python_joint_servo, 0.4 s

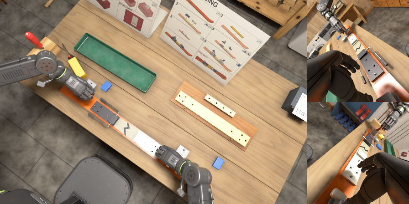R joints 97 60 -110 95 131 -58 -72, 486 -222 81, 0 4 -100, 0 100 4, 78, tips 13 -6 104, 17 86 105, 3 83 106, -11 83 102, -23 82 89. L joints 100 59 -107 93 131 -63 -71, 503 228 120, 3 -4 -100, 1 100 -4, 58, tips 12 -3 105, 18 -74 106, 4 -74 106, -10 -72 102, -24 -75 92. Torso joints 651. Base. Camera 474 -145 972, 20 12 -97, 58 -81 2
right.servo_j([1.696, 1.047, -1.918, 1.663, 2.282, -1.007, -1.249])
right.gripper.move(0.078)
right.move_thumb(0.013, -0.006, 0.104)
right.move_index(0.017, 0.086, 0.105)
right.move_middle(0.003, 0.083, 0.106)
right.move_ring(-0.011, 0.083, 0.102)
right.move_little(-0.023, 0.082, 0.089)
left.servo_j([1.745, 1.038, -1.860, 1.619, 2.286, -1.093, -1.232])
left.gripper.move(0.058)
left.move_thumb(0.012, -0.003, 0.105)
left.move_index(0.018, -0.074, 0.106)
left.move_middle(0.004, -0.074, 0.106)
left.move_ring(-0.010, -0.072, 0.102)
left.move_little(-0.024, -0.075, 0.092)
torso.move(0.651)
base.move(0.000, 0.000, 0.000)

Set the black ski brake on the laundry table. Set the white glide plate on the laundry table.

right.servo_j([1.709, 0.854, -1.931, 1.721, 2.200, -0.858, -1.015])
right.gripper.move(0.076)
right.move_thumb(0.013, -0.005, 0.104)
right.move_index(0.017, 0.088, 0.105)
right.move_middle(0.003, 0.084, 0.106)
right.move_ring(-0.010, 0.083, 0.102)
right.move_little(-0.024, 0.083, 0.089)
left.servo_j([1.785, 0.804, -1.905, 1.708, 2.216, -0.910, -0.946])
left.gripper.move(0.057)
left.move_thumb(0.012, -0.005, 0.104)
left.move_index(0.018, -0.075, 0.105)
left.move_middle(0.004, -0.074, 0.105)
left.move_ring(-0.010, -0.074, 0.102)
left.move_little(-0.024, -0.076, 0.092)
